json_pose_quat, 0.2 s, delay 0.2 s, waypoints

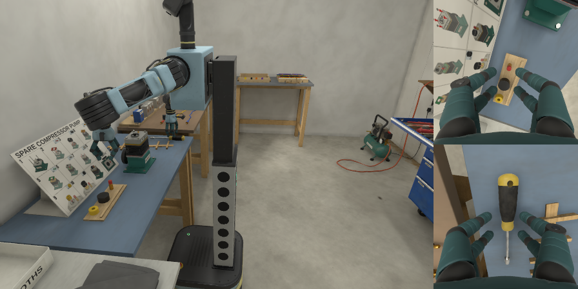R 268 -371 45, 0 0 -100, -1 100 0, 44, tips 19 -30 131, 19 30 131, -19 30 131, -19 -30 131. L 386 201 171, 12 -3 -99, -94 -33 -10, 29, tips 18 23 131, 19 -23 131, -19 -23 131, -19 22 131. Base. Camera -204 1111 667, 11 -90 -42, -99 -12 0
{"right": {"position": [0.268, -0.371, 0.045], "rotation": [0.001, -0.003, 1.000, -0.002], "gripper": 0.044, "thumb": [0.019, -0.030, 0.131], "index": [0.019, 0.030, 0.131], "middle": [-0.019, 0.030, 0.131], "ring": [-0.019, -0.030, 0.131]}, "left": {"position": [0.386, 0.201, 0.171], "rotation": [0.022, -0.814, 0.577, -0.059], "gripper": 0.029, "thumb": [0.018, 0.023, 0.131], "index": [0.019, -0.023, 0.131], "middle": [-0.019, -0.023, 0.131], "ring": [-0.019, 0.022, 0.131]}, "base": [0.000, 0.000, 0.000]}

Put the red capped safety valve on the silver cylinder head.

{"right": {"position": [0.298, -0.383, 0.134], "rotation": [0.053, -0.003, 0.998, -0.033], "thumb": [0.019, -0.031, 0.131]}, "left": {"position": [0.376, 0.229, 0.093], "rotation": [0.003, -0.836, 0.549, -0.007], "gripper": 0.030, "index": [0.019, -0.023, 0.132], "middle": [-0.019, -0.023, 0.132], "ring": [-0.019, 0.023, 0.131]}}
